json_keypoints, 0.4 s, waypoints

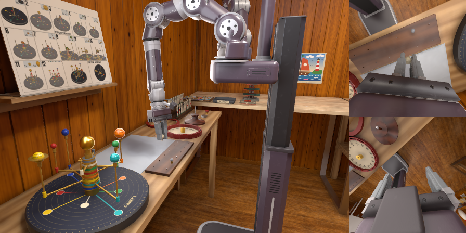R 177 -448 297, 0 0 -100, -47 -88 0, 94. L 326 207 106, -16 10 -98, 53 85 0, 17. Base. Camera -37 1040 426, 33 -91 -24, -94 -34 0
{"right": {"points": [177.2, -447.9, 416.6, 204.0, -397.4, 296.6, 150.1, -497.8, 296.5]}, "left": {"points": [345.4, 194.1, 224.0, 335.6, 222.3, 106.3, 316.3, 191.0, 106.2]}, "base": [0.0, 0.0, 0.000]}

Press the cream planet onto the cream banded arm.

{"right": {"points": [177.5, -446.5, 417.1, 204.4, -396.3, 297.1, 150.5, -496.7, 297.1]}, "left": {"points": [384.2, 302.3, 302.8, 374.7, 327.1, 185.4, 360.4, 313.1, 185.3]}, "base": [-0.1, 0.0, 0.000]}
